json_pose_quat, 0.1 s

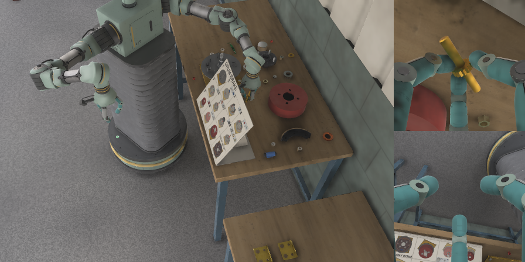R 380 -452 271, 0 0 -100, -64 77 0, 50, tips 0 -33 147, 29 16 147, -28 17 147. L 654 190 65, 0 0 -100, -93 -37 0, 14, tips 0 20 147, 11 -7 145, -10 -7 145. Base. Camera 1360 -969 1518, -41 45 -80, 74 68 0
{"right": {"position": [0.380, -0.452, 0.271], "rotation": [0.000, -0.342, 0.940, 0.000], "gripper": 0.050, "thumb": [0.000, -0.033, 0.147], "index": [0.029, 0.016, 0.147], "middle": [-0.028, 0.017, 0.147]}, "left": {"position": [0.654, 0.190, 0.065], "rotation": [0.001, 0.829, -0.559, 0.001], "gripper": 0.014, "thumb": [0.000, 0.020, 0.147], "index": [0.011, -0.007, 0.145], "middle": [-0.010, -0.007, 0.145]}, "base": [0.000, 0.000, 0.000]}

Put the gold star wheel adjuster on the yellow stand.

{"right": {"position": [0.379, -0.451, 0.271], "rotation": [0.000, -0.342, 0.940, -0.001], "index": [0.028, 0.017, 0.147]}, "left": {"position": [0.615, 0.223, 0.093], "rotation": [0.004, 0.852, -0.524, 0.003], "gripper": 0.000, "thumb": [0.000, 0.006, 0.140], "index": [0.009, 0.002, 0.143], "middle": [-0.008, 0.003, 0.142]}}
